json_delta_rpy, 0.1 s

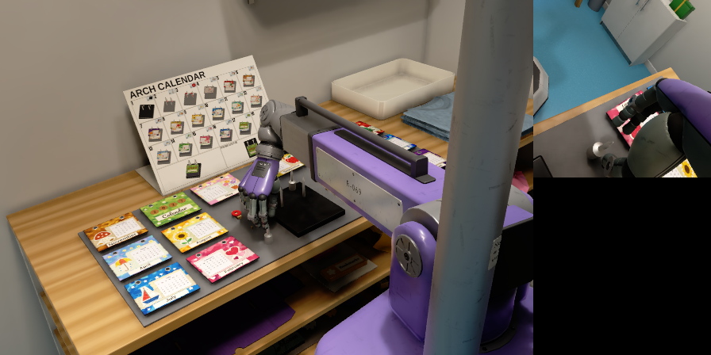R 575 -66 77, 0 0 -100, -39 92 0, 32, tips 14 23 122, 24 71 123, 6 71 123, -9 31 78, -18 32 70. Base. Camera -244 536 785, 69 -51 -51, -63 -78 -6

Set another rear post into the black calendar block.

{"arm": {"position": {"x": 0.2, "y": -0.1, "z": -13.9}}}
